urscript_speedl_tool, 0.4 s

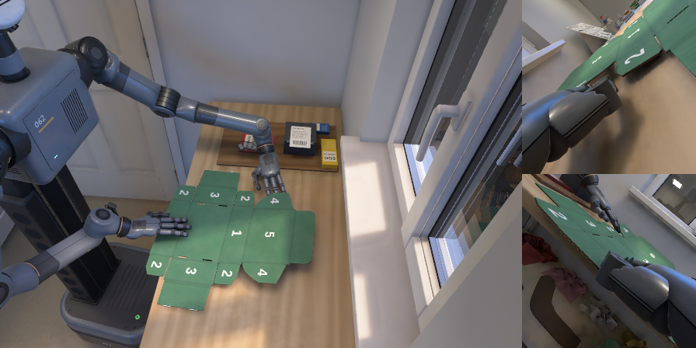R -331 1119 728, 33 94 5, 93 -33 15, 43, tips 59 91 68, 34 146 93, 6 155 99, -22 145 96. L 37 1105 924, 19 94 -28, -14 31 94, 41, tips 60 -91 67, 33 -141 98, 6 -155 100, -22 -144 97. Base. Camera 1896, 0 74 67, 100 0 0

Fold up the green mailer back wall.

speedl(in_tool([0.002, -0.002, 0.009, 0.00, 0.00, 0.00]), a=5) # right
rq_move(179) # right
set_thumb([0.000, 0.000, 0.001]) # right
set_index([0.000, 0.000, 0.000]) # right
set_middle([0.000, -0.006, 0.007]) # right
set_ring([0.002, -0.003, 0.007]) # right
speedl(in_tool([0.017, -0.073, -0.071, 0.04, 0.06, 0.35]), a=5) # left
rq_move(138) # left
set_thumb([-0.005, 0.002, -0.002]) # left
set_index([-0.001, -0.006, -0.007]) # left
set_middle([0.000, -0.008, -0.009]) # left
set_ring([0.000, 0.000, 0.000]) # left
set_base([0.000, 0.000, 0.000])
